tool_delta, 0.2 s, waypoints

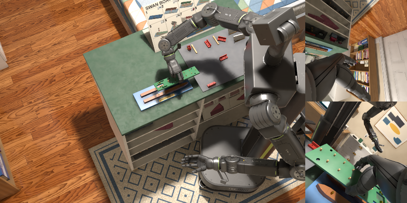R 93 1754 1022, 11 97 -21, 41 -24 -88, 55, tips 12 6 105, 20 73 106, 5 74 105, -9 35 47, -18 35 43. L 120 1648 471, -91 -28 -31, 41 -72 -56, 81, tips 13 10 103, 18 -89 104, 3 -90 105, -11 -90 102, -24 -88 86. Base. Camera 1866, -2 90 44, 100 3 0

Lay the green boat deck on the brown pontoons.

R435495508522499500486t501518499i499490500m500492499r500500500l500499501 L500501500500499499500t500500500i500500500m500500500l500500500 B500500501
